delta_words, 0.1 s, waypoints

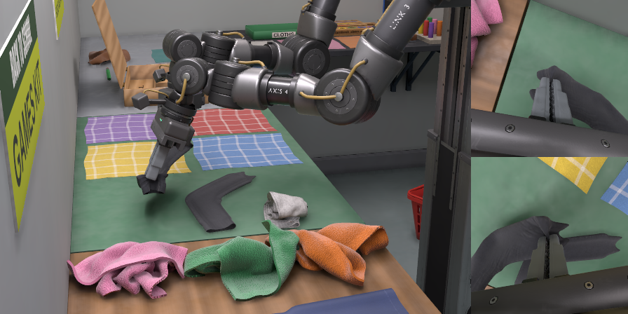R -129 523 1557, -4 100 -3, 58 5 81, 3. L -173 521 1347, -41 91 -12, -28 0 96, 3. Base. Camera 1437, 0 34 94, 100 1 0

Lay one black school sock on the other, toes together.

R right 66 down 2 away 16 tipnear 1 cw 1 tipleft 1 close 3 L right 64 down 3 away 17 ccw 1 close 2 B500500500
